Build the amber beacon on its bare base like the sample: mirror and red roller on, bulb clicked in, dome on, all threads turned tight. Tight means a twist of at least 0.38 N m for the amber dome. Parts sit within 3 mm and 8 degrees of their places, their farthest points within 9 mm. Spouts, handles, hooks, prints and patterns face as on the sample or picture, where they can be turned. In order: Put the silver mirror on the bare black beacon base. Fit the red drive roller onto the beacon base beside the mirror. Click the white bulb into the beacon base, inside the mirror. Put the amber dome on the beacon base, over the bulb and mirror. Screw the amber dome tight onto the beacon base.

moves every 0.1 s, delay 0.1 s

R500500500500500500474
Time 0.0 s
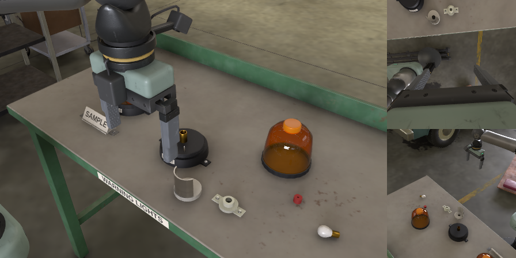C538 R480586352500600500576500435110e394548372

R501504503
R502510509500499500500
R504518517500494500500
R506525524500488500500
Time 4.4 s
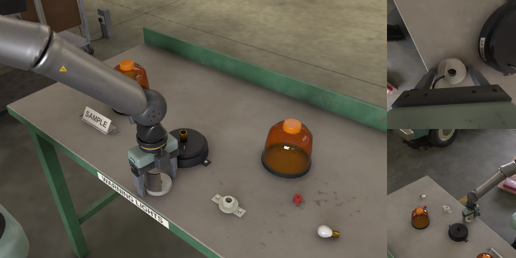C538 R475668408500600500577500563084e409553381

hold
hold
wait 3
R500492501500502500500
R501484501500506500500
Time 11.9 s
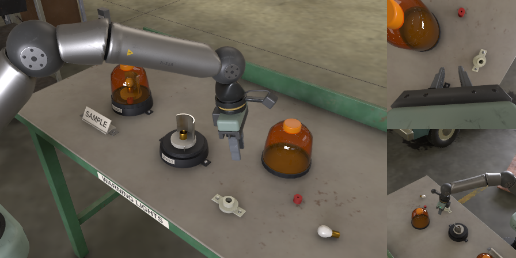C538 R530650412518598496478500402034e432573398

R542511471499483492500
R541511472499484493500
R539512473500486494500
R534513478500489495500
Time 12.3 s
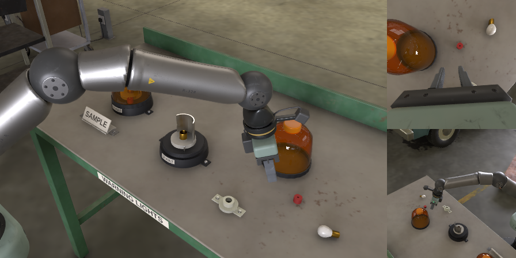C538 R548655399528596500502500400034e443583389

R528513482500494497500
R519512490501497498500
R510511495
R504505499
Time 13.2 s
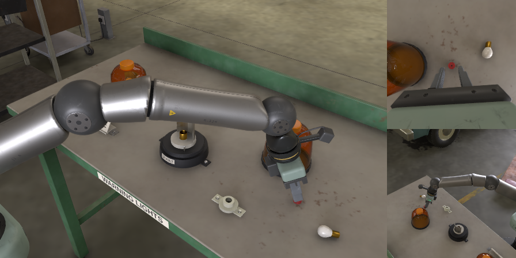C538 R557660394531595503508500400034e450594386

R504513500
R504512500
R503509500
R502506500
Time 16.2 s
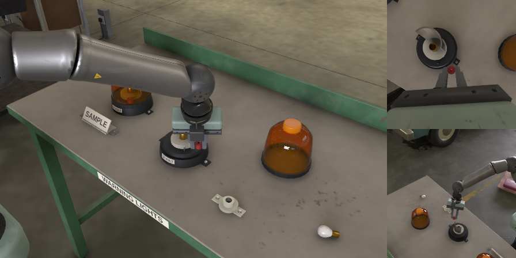C538 R498649426500595531600499502018e420560373

R485506508500495500500
R492507504
R497505502
hold
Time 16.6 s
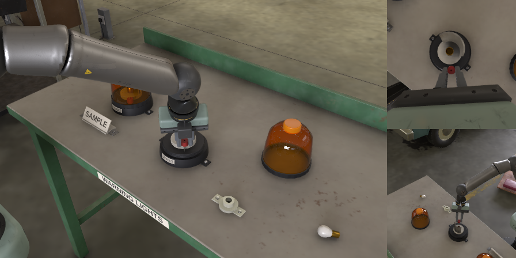C538 R492651429498595531600499508018e419559374

hold
hold
R501502499
R501505499500500501500
R501508500
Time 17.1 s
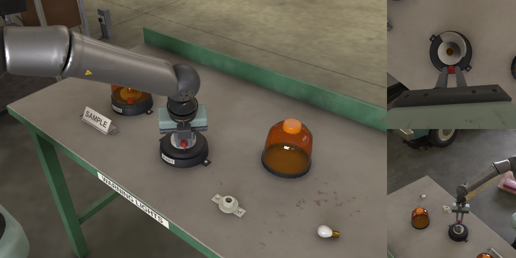C538 R492652429498595531600499508018e419560374

R501510500
R500513499
R500519499
R500521500
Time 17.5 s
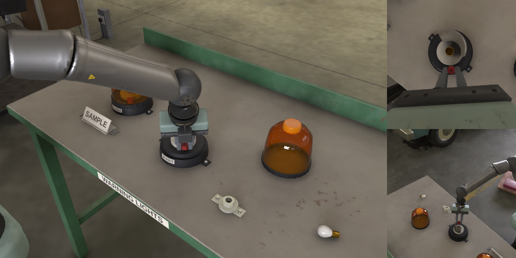C538 R492655429498595532600500508018e421561373

R500519500
R500515499
R500514499
R500507499
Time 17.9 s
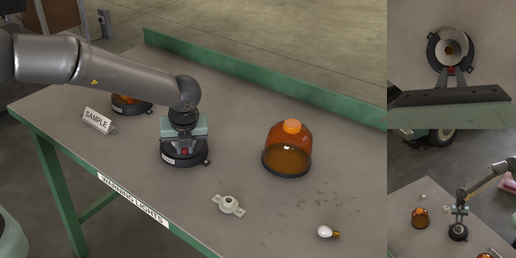C538 R492657429498595532600500508018e422562373

R500501499
R500500499
hold
hold
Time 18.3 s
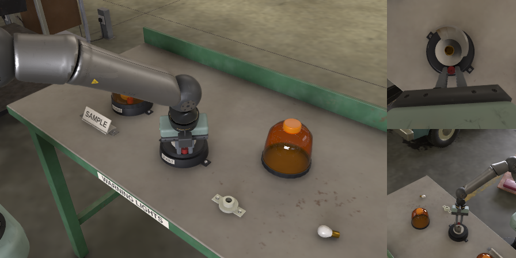C538 R492657429497595531600500508018e421562373

R500500499499500500510
R500500499499500500509
hold
hold
hold
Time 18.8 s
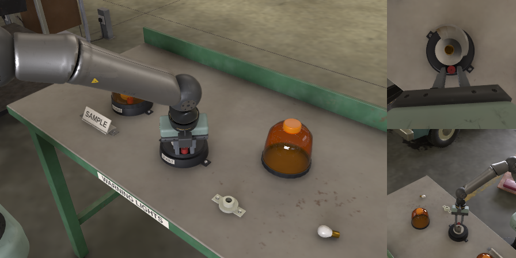C538 R492657429497595531600500508027e421561374

hold
R501492498500500500513
R501483495
R503475489499499500500
R507471484497497500500
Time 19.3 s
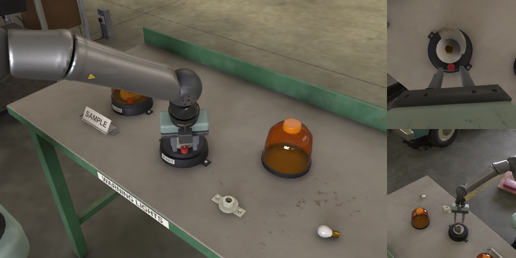C538 R493651426497595530600500509040e419560373

R515473477494492499500
R523480472491487498500
R531490467486482496500
R537497463482477494500
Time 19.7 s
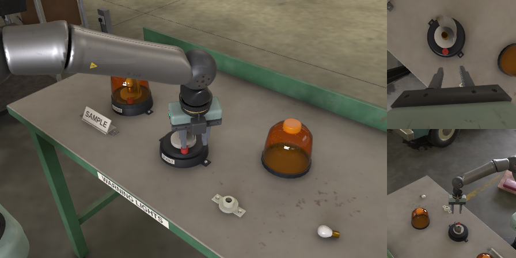C538 R502642414496599516596499527040e422562373

R541502463481475493500
R543507464482475491500
R543510465483474488500e516514500
R544512467484473486500e511510497
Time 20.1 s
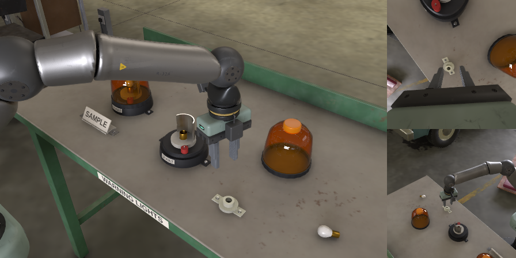C538 R520644398509599489579500561040e431570375

R545513468485474485500e508507496
R546512470486474483500e505505493
R546512470488474482500
R545512471491474482500
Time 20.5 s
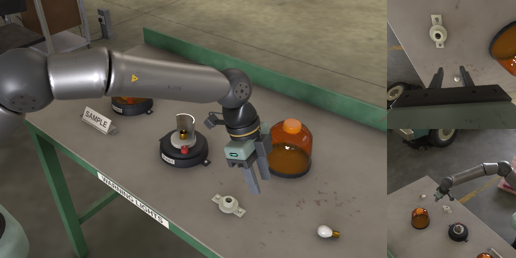C538 R540649384538590478549500587040e434573372

R543512474493477483500
R539513477495481485500
R533513482498487489500
R527512485499492493500
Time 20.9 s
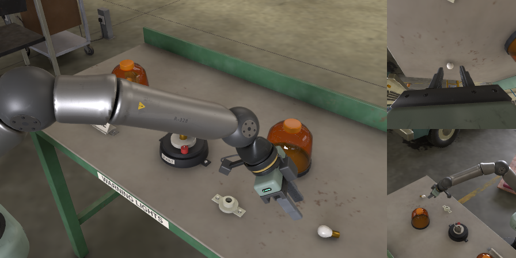C538 R557654374560579485524500597040e438578365

R519511491
R512508496
R505504499
hold
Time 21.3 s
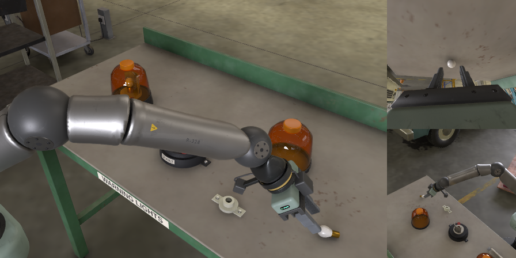C538 R563658371563577487520500598040e442584363

hold
hold
R505506499500498500500
R511512498500496500500
R513515497
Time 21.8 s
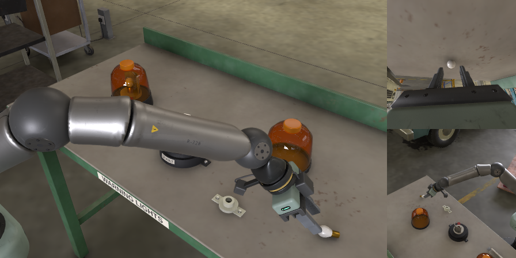C538 R564660371563577488518500598040e443587362

R512514497
R509511498
R506508499
hold
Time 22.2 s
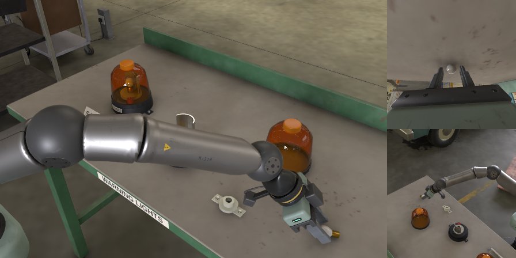C538 R569665370563577489517500599040e447592362

R501501500
R500500500500500499475
hold
hold
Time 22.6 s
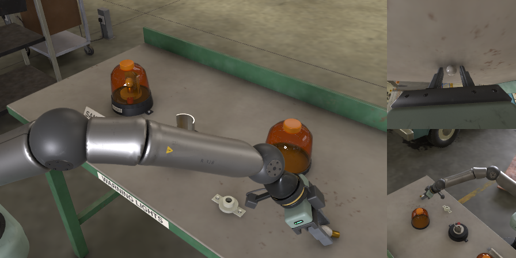C538 R569666370564576489517500599024e447592362

hold
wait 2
R494494502500500501500
R487487505500501501500
R477480512501505503500
